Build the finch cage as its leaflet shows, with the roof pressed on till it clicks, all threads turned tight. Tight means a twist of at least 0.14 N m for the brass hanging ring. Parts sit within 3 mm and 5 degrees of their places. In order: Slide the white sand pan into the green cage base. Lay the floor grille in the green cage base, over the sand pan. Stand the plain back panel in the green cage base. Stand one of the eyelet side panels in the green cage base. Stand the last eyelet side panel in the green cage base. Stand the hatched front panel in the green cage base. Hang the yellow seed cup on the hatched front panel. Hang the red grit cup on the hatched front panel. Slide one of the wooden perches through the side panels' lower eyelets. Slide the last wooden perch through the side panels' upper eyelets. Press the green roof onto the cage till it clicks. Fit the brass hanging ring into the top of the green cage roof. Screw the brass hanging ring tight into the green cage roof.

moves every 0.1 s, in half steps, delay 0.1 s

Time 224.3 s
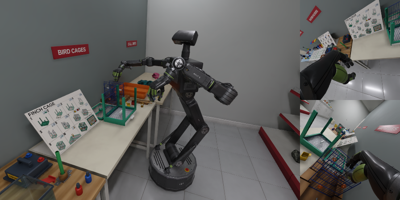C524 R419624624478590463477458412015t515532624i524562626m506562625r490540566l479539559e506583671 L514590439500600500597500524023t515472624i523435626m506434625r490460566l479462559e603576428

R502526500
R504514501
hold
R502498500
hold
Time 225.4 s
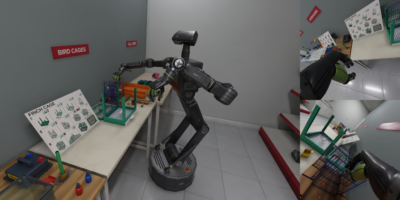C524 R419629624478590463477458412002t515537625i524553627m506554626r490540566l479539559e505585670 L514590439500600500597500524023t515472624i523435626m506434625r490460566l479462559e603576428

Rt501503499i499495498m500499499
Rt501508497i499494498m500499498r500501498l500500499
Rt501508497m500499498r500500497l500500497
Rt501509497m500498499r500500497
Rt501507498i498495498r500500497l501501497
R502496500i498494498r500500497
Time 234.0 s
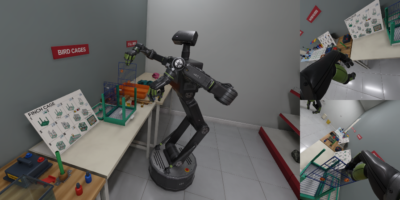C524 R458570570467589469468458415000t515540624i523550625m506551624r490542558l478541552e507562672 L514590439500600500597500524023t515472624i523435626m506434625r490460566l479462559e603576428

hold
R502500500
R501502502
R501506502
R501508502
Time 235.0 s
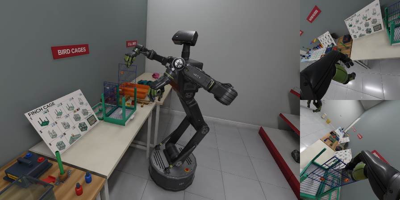C524 R458573569467589469468458415000t515540624i523550625m506551624r490542558l478541552e507563673 L514590439500600500597500524023t515472624i523435626m506434625r490460566l479462559e603576428

hold
R496502489509500498500e483484484
R493510476515500495500e467476466
R493524470517500496500e465482465
R494540474515500495500e471494473
R497562485e485508486
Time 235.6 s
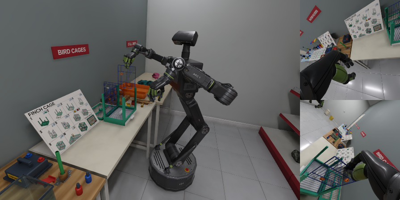C524 R456577565469593479467469411000t515540624i523550625m506551624r490542558l478541552e501559666 L514591439500600500597500524023t515472624i523435626m506434625r490460566l479462559e603576428

R501582496504500499500
R503594503
R505598503
R503600503
R503596503
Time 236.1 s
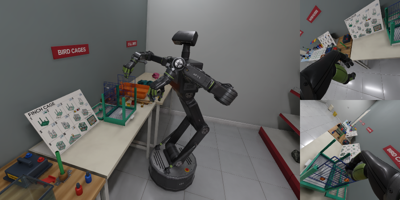C524 R456601563470594482466472410000t514540624i523550625m506551624r490542558l478541552e500568667 L514590439500600500597500524023t515472624i523435626m506434625r490460566l479462559e603576428

R504582501
R504564501t500504499
R503544503
R503528503e499506498
R503512503
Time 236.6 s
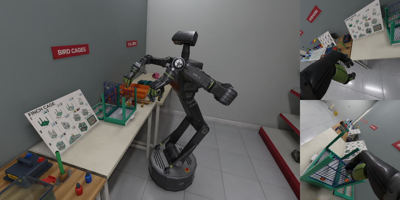C524 R456619563471594482466472410000t514540624i523550625m506551624r490542558l478541552e500575667 L514591439500600500597500524023t515472624i523435626m506434625r490460566l479462559e603576428

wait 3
R502500500t500502499m500498499
Rt500499500i500499500m500499500
Rt500498500i500502500m500502500
Rt500496500i500506500m500505500
Rt501492500i501513500m500509500r500500502l500500502
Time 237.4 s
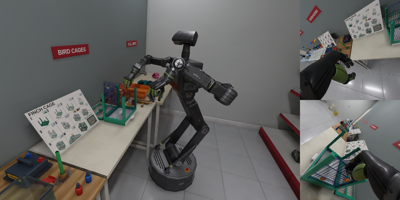C524 R456620563470594482466472410000t514538624i523550626m506552624r490542558l478541552e500574667 L514590439500600500597500524023t515472624i523435626m506434625r490460566l479462559e603576428

Rt501492500i500514499m500508501r500500503l500498504
Rt501497500i500508499r500500504l500499503
Ri500502500m500502501r500498506l501498505
Rm500501501r500498504l501499503
Rt500500501r500499503l501499503
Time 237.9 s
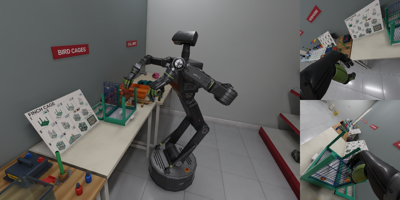C524 R456621563470594482466472410015t515532624i524563625m506561625r490541564l479539558e500574667 L514590439500600500597500524023t515472624i523435626m506434625r490460566l479462559e603576428

Ri500499500
Rr500500501l500500501
hold
R501482502
R500456502
R501440502
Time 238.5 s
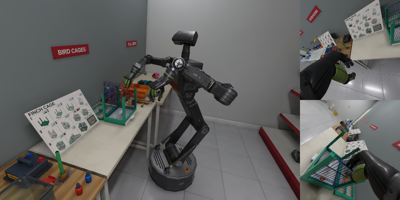C524 R456616563470594482466472410015t515531625i524562625m506561625r490540566l478539560e500573667 L514590439500600500597500524023t515472624i523435626m506434625r490460566l479462559e603576428

R501442502
R501458502
R502480500
hold
hold
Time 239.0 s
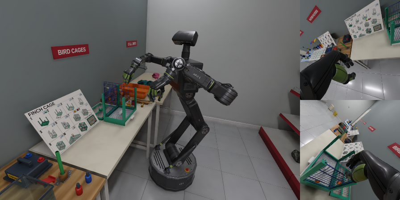C524 R456608563470594482466472410015t515531625i524562625m506561625r490540566l478539560e500570667 L514591439500600500597500524023t515472624i523435626m506434625r490460566l479462559e603576428

hold
R501498502 B501502500
B504507500
B508513500
B513521500
B517528500
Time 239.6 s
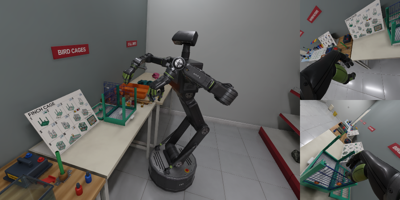C524 R455608560470594481466471410015t515531625i524562625m506561625r490540566l478539560e498570661 L513590436500600500597500524023t515472624i523435626m506434625r490460566l479462559e601576422

B521535499
B524540499
B527545499
B530550500
B532554500
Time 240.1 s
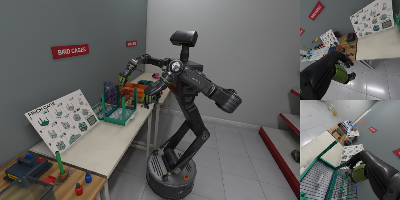C524 R448608537470594482466472410015t515531625i524562625m506561625r490540566l478539560e491570637 L505590412500600500597500524023t515472624i523435626m506434625r490460566l479462559e593576397

B534557500
B536559499
B537561499
B537562499
B537561499
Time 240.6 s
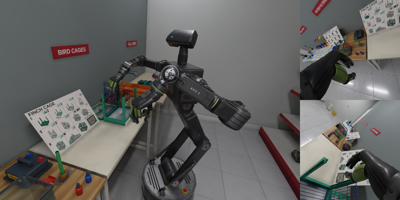C524 R437608501470594482466472410015t515531625i524562625m506561625r490540566l478539560e480570601 L494590376500600500597500524023t515472624i523435626m506434625r490460566l479462559e582576361

B536560499
B534557500
B533554500
B531551500
B528547499
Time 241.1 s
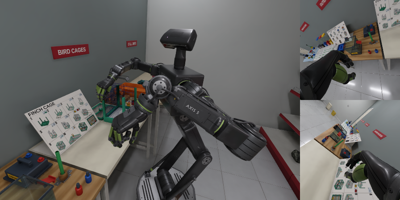C524 R426608467470594482466472410015t515531625i524562625m506561625r490540566l478539560e470570568 L483591342500600500597500523023t515472624i523435626m506434625r490460566l479462559e571576328

B525542499
B522536499
B518530500
B514523500
B510516500
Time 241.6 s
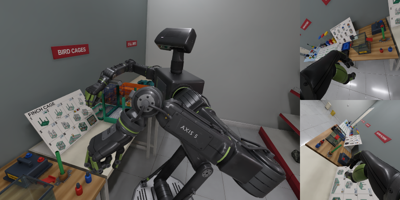C524 R419608444470594482466472410015t515531625i524562625m506561625r490540566l478539560e464570548 L476591319500600501597500523023t515472624i523435626m506434625r490460566l479462559e565576307

B505508500
hold
hold
hold
hold
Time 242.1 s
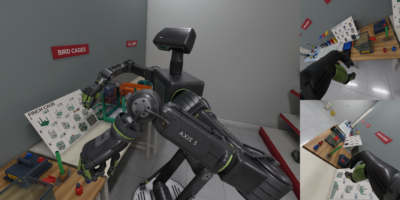C524 R418608442470594482466472410015t515531625i524562625m506561625r490540566l478539560e463570545 L475590317500600500597500523023t515472624i523435626m506434625r490460566l479462559e564576305

hold
hold
hold
hold
hold
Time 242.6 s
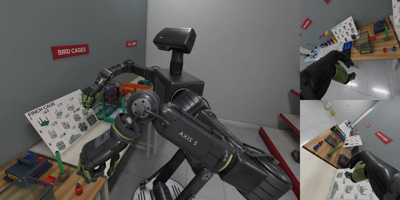C524 R418608441470594482466472410015t515531625i524562625m506561625r490540566l478539560e463570545 L475591316500600500597500523023t515472624i523435626m506434625r490460566l479462559e564576305

hold
R500496527500514500500
R499496555498530501500
R500494588498546501500
R498490613496558501500
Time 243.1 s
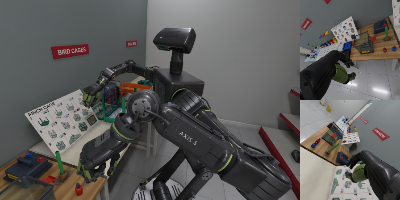C524 R417608449468594486453471417015t515531625i524562625m506561625r490540566l478539560e470571551 L474591316500600500597500523023t515472624i523435626m506434625r490460566l479462559e564576305

R496488624495566503500
R495492626497568503500
R495492626498570501500
R493490626498570501500
R493490626498568501500
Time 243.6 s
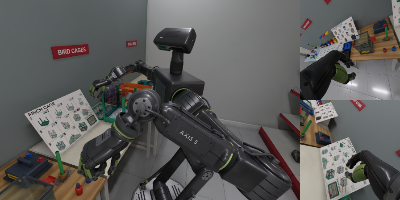C524 R416606483463593504414467460015t515531625i524562625m506561625r490540566l478539560e488572562 L475590316500600500597500523023t515472624i523435626m506434625r490460566l479462559e564576305

R493492628498570501500
R493492628497570503500
R492494630497570503500
R492500630500570502500
R491506627501570502500
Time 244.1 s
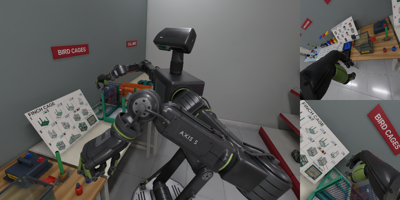C524 R414604517469592522409465520015t515531625i524562625m506561625r490540566l478539560e497572565 L475590316500600500597500523023t515472624i523435626m506434625r490460566l479462559e564576305

R491514627501570502500
R491518625503570503500
R491522625503570503500
R489524625503568503500
R489526627503568503500
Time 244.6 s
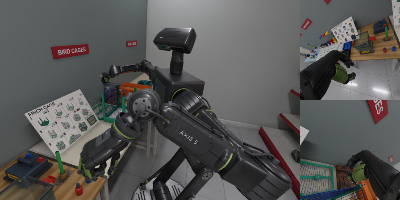C524 R412608552486592538440462571015t515531625i524562625m506561625r490540566l478539560e494573564 L475590316500600500597500523023t515472624i523435626m506434625r490460566l479462559e564576305

R489526627505570503500e457502484 Le500500498
R489526627503570503500e447502479
R489522625503568503500e438506473
R492522613503562503500e435506468
R491518601503554503500
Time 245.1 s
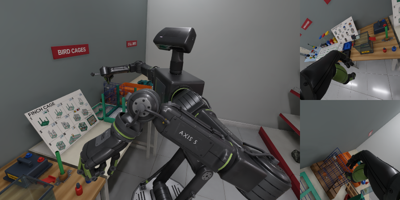C524 R410615586510591541494459591015t515531625i524562625m506561625r490540566l478539560e480574558 L475591317500600500597500523023t515472624i523435626m506434625r490460566l479462559e564576305

R493512581503544503500
R497510557502532500500
R499504533502518500500
hold
R500498500
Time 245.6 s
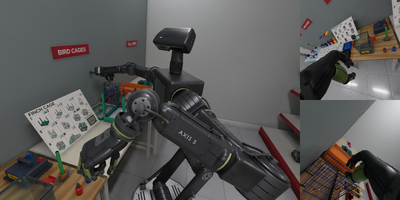C524 R409618602521590538523458588015t515531625i524562625m506561625r490540566l478539560e469576550 L474590317500600500597500523023t515472624i523435626m506434625r490460566l479462559e564576305

hold
hold
hold
hold
hold
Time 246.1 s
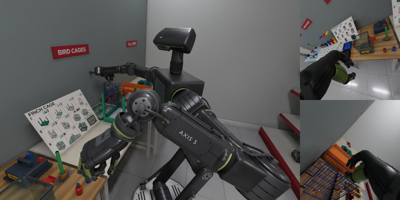C524 R408618602521590538523458588015t515531625i524562625m506561625r490540566l478539560e469576550 L474590317500600500597500523023t515472624i523435626m506434625r490460566l479462559e564576305

R503496497
hold
hold
hold
R498514491497500503500
R495528485495500505500
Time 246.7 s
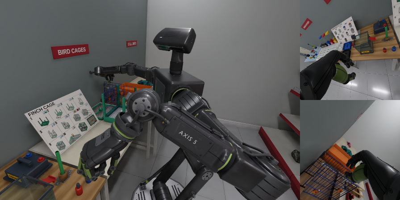C524 R408619601520591537523459588015t515531625i524562625m506561625r490540566l478539560e469576550 L475590317500600500597500523023t515472624i523435626m506434625r490460566l479462559e564576305

R497536485
R500538492498500501500
R502536499
R502528500
R502514499
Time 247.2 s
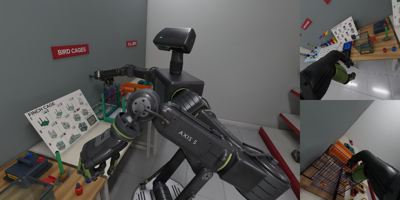C524 R407629599519592535524461589015t515531625i524562625m506561625r490540566l478539560e467580549 L474590317500600500597500523023t515472624i523435626m506434625r490460566l479462559e564576305

hold
R502498499
Rt500506500i500495500m500495500
hold
Rt500506500i500495500m500494500
Rt500506500i500495500m500494500
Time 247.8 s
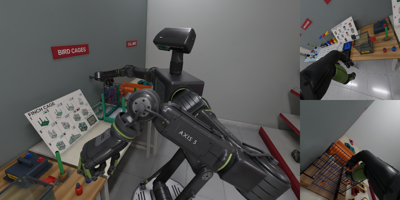C524 R407630599519592535524461589006t515536625i524557625m506557626r490540566l478539560e467580548 L475590317500600500597500523023t515472624i523435626m506434625r490460566l479462559e564576305

Rt500506500i500495500m500495500
Ri500495500m500496500
Rt500505498i499498499m500498498
Rt501509496i499497498m500497497r500500497l501501498
R502498500
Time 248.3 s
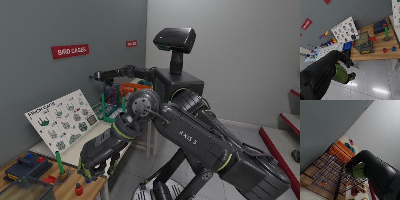C524 R407630599519592535524461589000t515541625i524553625m506552625r490540566l478539559e467580548 L475590317500600500597500523023t515472624i523435626m506434625r490460566l479462559e564576305

Ri499497499m500496499r500500497l501500497
Rt500505499i499498500m500497500r500500497l500500498
Rm500497499l500500498
Rr500501498l500501498
R502496499
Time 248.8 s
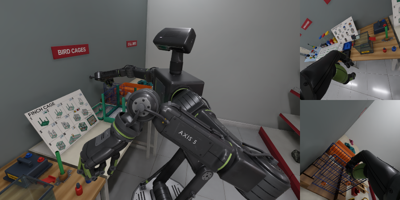C524 R407630599519592535524461589000t515542625i523553626m507552625r490541560l479540555e467580548 L475590317500600500597500523023t515472624i523435626m506434625r490460566l479462559e564576305

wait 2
R504494501
R504492501
R502486499
R502480499
R502468499
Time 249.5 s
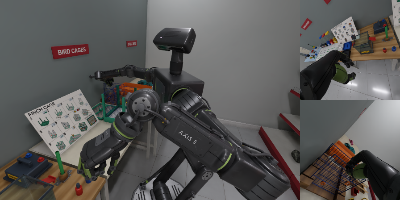C524 R407628599519592535524461589000t515542625i523553626m507552625r490541560l479540555e468579549 L474590317500600500597500523023t515472624i523435626m506434625r490460566l479462559e564576305

R502458499
R502446499r500501499l500500499
R502432499t500507498i500497499m499496499
R502420499t500508497m499496498r500501498
R500410498l500501499
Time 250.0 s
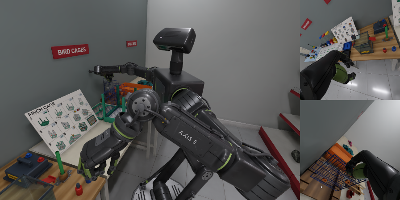C524 R407613599519592535523461589000t515542625i524553625m506552626r490542559l478540554e469574551 L475590317500600500597500523023t515472624i523435626m506434625r490460566l479462559e564576305

R502404499e500466498
R503400497500498500500t499507498r500500499l500501499e502460499
R503402495500496500500
R506406491500494500500
R508414485500488500500
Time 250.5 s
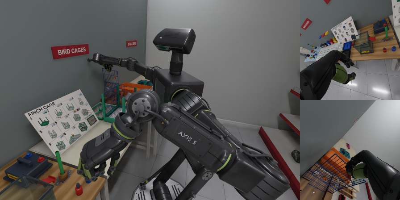C524 R408588598518592535521461590000t515543625i524553625m506552625r490542558l478542552e470566551 L475590317500600500597500523023t515472624i523435626m506434625r490460566l479462559e564577305

R508428481502482500500
R509442478502478500500
R513454472500474498500
R516466469500470498500
R518476465500466500500
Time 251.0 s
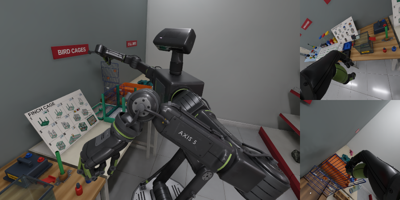C524 R410573592510591539500460592000t515543625i524553625m506552625r490542558l478542552e478564556 L475590317500600500597500523023t515472624i523435626m506434625r490460566l479462559e564577305

R519484463500464500500
R519486463500464500500
R517486461500462500500
R517488461500462498500
R517488463499462498500
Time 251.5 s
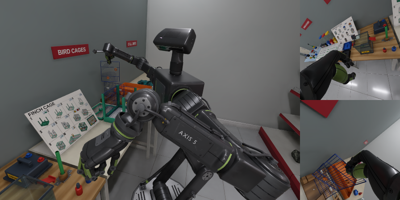C524 R414570582496591541469459586000t515543625i524553625m506552625r490542558l478542552e490568562 L475590317500600500597500523023t515472624i523435626m506434625r490460566l479462559e563576305

R517488463498462500500
R519488463500462500500
R519488463500462500500
R519488463500462500500
R517488463500464500500
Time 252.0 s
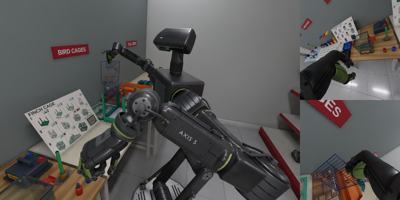C524 R418568572482591538441459569000t515543625i524553625m506552625r490542558l478542552e501573566 L475590317500600500597500523023t515472624i523435626m506434625r490460566l479462559e563576305

R517488463500462500500
R517488463499462498500
R518488465499462498500
R516488465500462500500
R516488465500462500500
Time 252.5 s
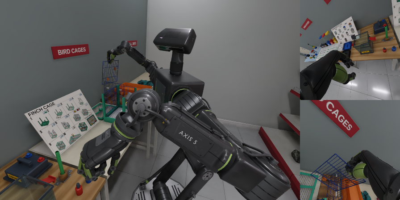C524 R422565562470591530420459544000t515543625i524553625m506552625r490542558l478542552e510577567 L475590317500600500597500523023t515472624i523435626m506434625r490460566l479462559e563577305

R517490463500462500500
R516490465500462500500e520522501
R515490464500462500500e515520499
R515492464500462500500e515516499
R515494462500462500500e515516499
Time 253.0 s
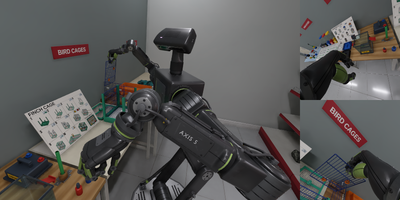C524 R426563552462590518410459513000t515543625i524553625m506552625r490542558l478542552e515581567 L475590317500600500597500523023t515472624i523435626m506434625r490460566l479462559e564576305

R516494465498462500500
R515492464498462500500
R515494464500462500500
R515494464500462500500
R515494464500462500500
